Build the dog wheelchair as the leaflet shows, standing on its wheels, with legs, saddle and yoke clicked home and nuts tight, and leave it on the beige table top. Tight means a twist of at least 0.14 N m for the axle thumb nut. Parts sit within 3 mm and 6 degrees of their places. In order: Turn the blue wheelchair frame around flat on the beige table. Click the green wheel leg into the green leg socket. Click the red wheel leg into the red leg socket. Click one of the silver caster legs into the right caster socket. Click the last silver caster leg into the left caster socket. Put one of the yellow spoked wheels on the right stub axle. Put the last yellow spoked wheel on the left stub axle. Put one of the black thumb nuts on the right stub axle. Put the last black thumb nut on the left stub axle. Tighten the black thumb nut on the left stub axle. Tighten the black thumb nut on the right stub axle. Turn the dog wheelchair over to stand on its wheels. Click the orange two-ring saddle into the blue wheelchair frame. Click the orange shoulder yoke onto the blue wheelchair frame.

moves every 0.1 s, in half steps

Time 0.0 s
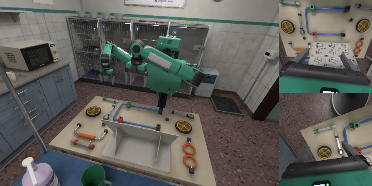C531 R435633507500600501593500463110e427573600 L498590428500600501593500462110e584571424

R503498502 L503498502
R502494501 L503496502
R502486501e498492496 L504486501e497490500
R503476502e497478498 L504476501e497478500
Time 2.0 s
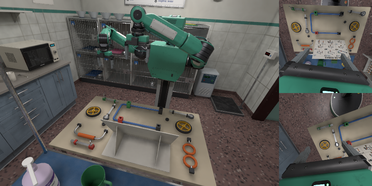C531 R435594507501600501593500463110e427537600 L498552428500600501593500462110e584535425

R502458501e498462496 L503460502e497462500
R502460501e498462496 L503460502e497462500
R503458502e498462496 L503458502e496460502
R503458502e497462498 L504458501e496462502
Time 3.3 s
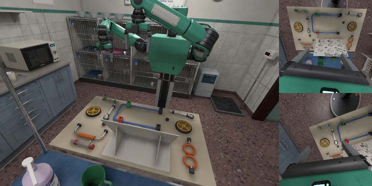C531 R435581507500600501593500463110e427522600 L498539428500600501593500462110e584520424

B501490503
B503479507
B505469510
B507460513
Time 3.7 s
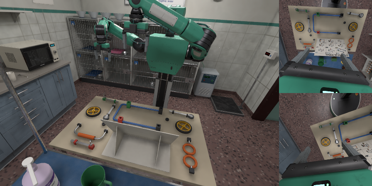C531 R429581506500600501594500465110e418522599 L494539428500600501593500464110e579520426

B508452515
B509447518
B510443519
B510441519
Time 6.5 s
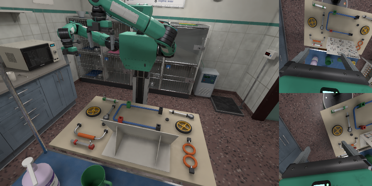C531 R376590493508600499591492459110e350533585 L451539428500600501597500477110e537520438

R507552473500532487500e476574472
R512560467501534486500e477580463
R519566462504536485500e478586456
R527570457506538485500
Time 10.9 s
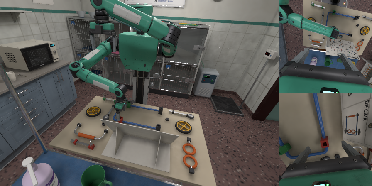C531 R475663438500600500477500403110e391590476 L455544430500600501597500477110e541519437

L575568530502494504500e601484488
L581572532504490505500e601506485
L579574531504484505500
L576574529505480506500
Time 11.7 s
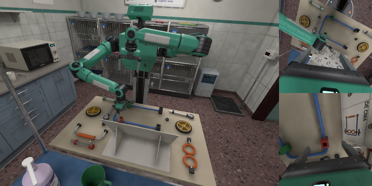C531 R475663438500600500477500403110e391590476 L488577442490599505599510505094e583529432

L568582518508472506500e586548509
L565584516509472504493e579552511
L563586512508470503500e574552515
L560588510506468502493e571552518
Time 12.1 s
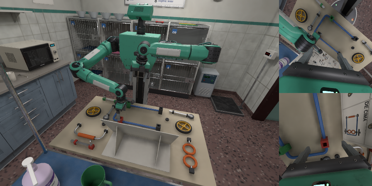C531 R475663438500600500477500403110e391590476 L502595444485599508595512528080e601539435

L559590511506468502500e566550522
L559592511506466499493
L556592512505466496500
L556592515505466496493
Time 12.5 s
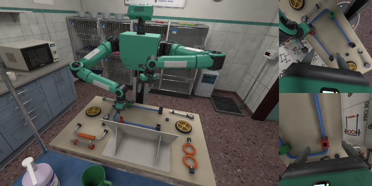C531 R475663438500600500477500403110e391590476 L515616447484598508585510551066e614550440

L558588519504464495500
L563584527503464492500
L565580536502464491500e542532531
L565576543500464490500
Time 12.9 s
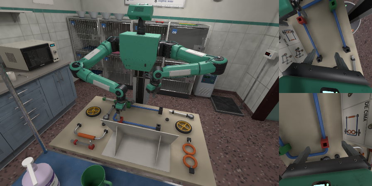C531 R475663438500600500477500403110e391590476 L529634453487599506569504573066e625559447

L567568550498464489500
L569562558498464489500
L569556564497466490500
L570556567496466489500
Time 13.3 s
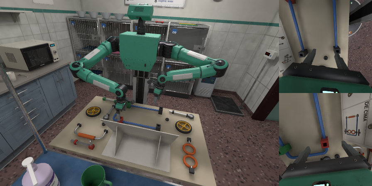C531 R475663438500600500477500403110e391590476 L544648465494600502547501588066e635566456

L565560566496464489500
L553564559499466492500e523530532
L535562541499472494500
L518550523498480496500
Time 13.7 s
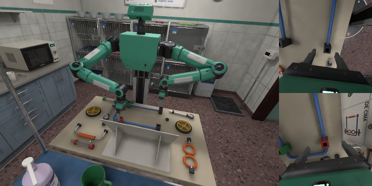C531 R475663438500600500477500403110e391590476 L554661476499600500526500597066e640573463

L506526512498488499500
L501506506500496500500
hold
hold
L499498502
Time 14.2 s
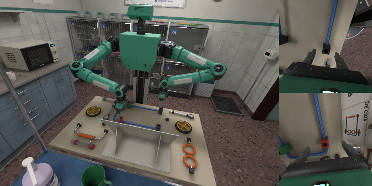C531 R475663438500600500477500403110e391590476 L555663476500600500523500597066e641575464

hold
L498498503
hold
L498496503
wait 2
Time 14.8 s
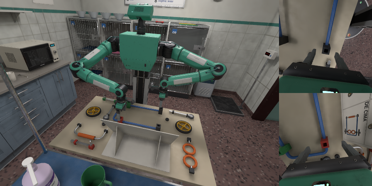C531 R475663438500600500477500403110e391590476 L554663477500600500523500597066e640575464

R494520505500500500460 L505522504
R488542509500498500460 L509544504
R486552512498498499462 L512554504501500498500
R486550512 L512550504503502500500
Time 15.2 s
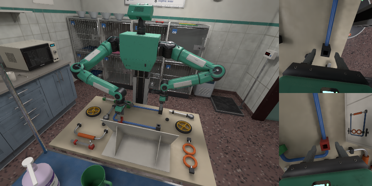C531 R474670439500600500478500402066e391593477 L556671477500600500523500597066e640578465

R491548508 L508548503e492512494
R495544504500500500500 L503544502500500500500
R498536503 L499536502
R499526502 L498526503
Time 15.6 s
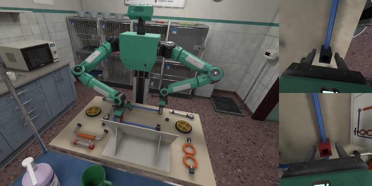C531 R473681440500600500478500402066e392598479 L557681477500600501523499597066e638582464

R499518502 L499518502
R499512502 L499512502
hold
R499500502
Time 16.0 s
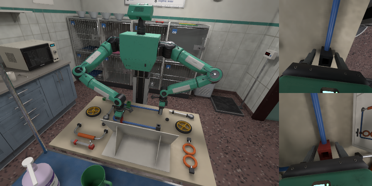C531 R473683440500600500478500402066e393599480 L557684477500600501523499597066e637584463

R499498502500500500460 L499498502500500500460
R499498502500500500460 L499498502500500500460
R499498502500500500460 L499498502500500500460
R499498502500500500460 L498498503500500500467
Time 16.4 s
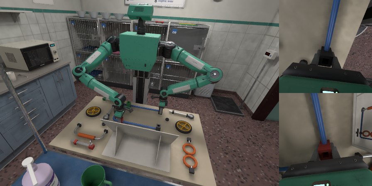C531 R473683440500600500478500402034e393599479 L557684477500600501523499597034e637583463

R499498502500500500490
R498498503500500500490
R498498503500500500490
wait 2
R492476517500508500500 L503476490500510500500
R485454534500518500500 L506454475500520500500
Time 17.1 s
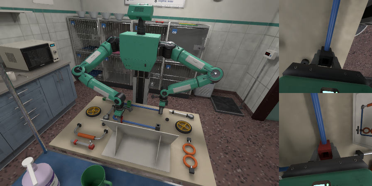C531 R472681442500600500473500404034e391599480 L558681475500600501528499596034e638582464

R480452547498528499500 L506454462498528499500
R480466560500534500500 L506468455500534500500
R484478565501536498500 L504480451500536500500
R488486566500536500500 L501486448500536500500e492472484
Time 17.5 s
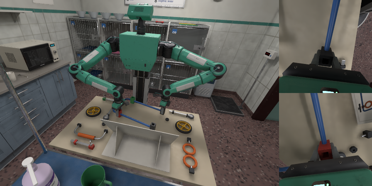C531 R468674455500600500450500413034e383598486 L559675465500600501551499586034e640575464

R494490565500536500500 L498492446498536499500e487476478
R498492563500536500500 L495492446498536499500
R503494560501534498500 L493494450500534497500
R507494560501534498500 L491496451500534497500
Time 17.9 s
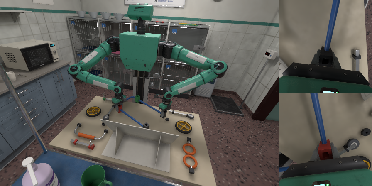C531 R467673468500600499429500430034e379602493 L558674453500600501572499570034e638570460

R511496558500534500500 L489496452498534499500
R515496556500532500500 L485498454498534499500
R518498556503532500500 L479498454500534497500
R519498554503532500500 L478500456500534497500e460492463
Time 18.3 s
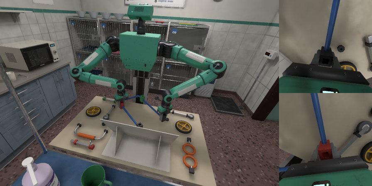C531 R471673479500600500414500450034e379608497 L555674442500600501587500549034e633569455

R522500551500532500500 L472500457500534497500e459492462
R526500549500532500500 L471500459497532498500e459494465
R527502547500532500500 L469502462497532498500
R529502544502530501500 L467502463498532496500
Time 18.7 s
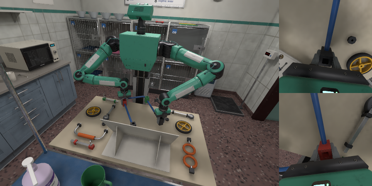C531 R476674490500600499404500472034e383615501 L549675433500600501596500527034e625567448

R530502540502530501500 L463502465500532497500
R529502534500530500500e528532506 L462502467498530499500
R529504531500528500500e529530504 L461504469497530498500
R529504529502526501500 L460504470497528498500
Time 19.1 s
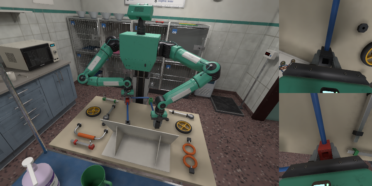C531 R483675497500600499400500494034e388623503 L541676425500600501600500505034e617567442

R529504524502526501500 L460504473498528496500
R526508522502524501500 L461506476498526496500
R524510518502522501500 L463510480497524498500
R524512515502520501500 L463512483497522498500
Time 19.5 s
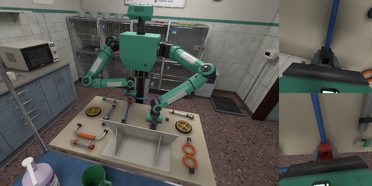C531 R488677501500600499401501512034e395630506 L533679420500600501599500487034e608569437

R522516514502518501500 L468516486497520498500
R519518512502516501500 L474518488497516498500
R511520506 L483522492497510498500
R503520502502504501500 L492520497e476510492
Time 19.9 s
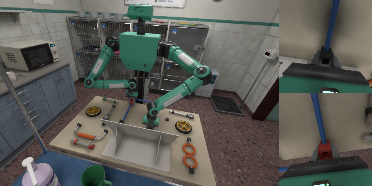C531 R492682502500600499402501522034e399634509 L528683417500600501597501478034e601572435

R500512503 L499512502497502498500
L500502503
hold
hold
R499498502 L500500503498502499522
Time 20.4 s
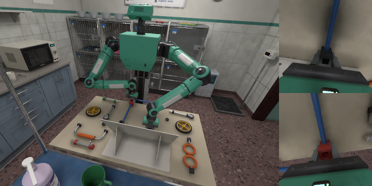C531 R492683502501600500402501522034e398634509 L528684417500600501597500478034e600572434

R499498502500500500522
hold
hold
L499498502498500499500
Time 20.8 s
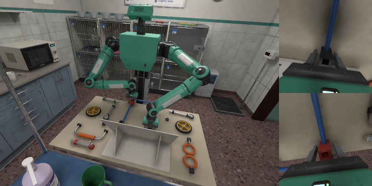C531 R492683502501600500402501522056e398634509 L528684417500600500597500477056e600572434

R500496503 L500494503
R500476503 L500474503
R500452503e499478467 L499452502
R500442503e498464449 L499442502
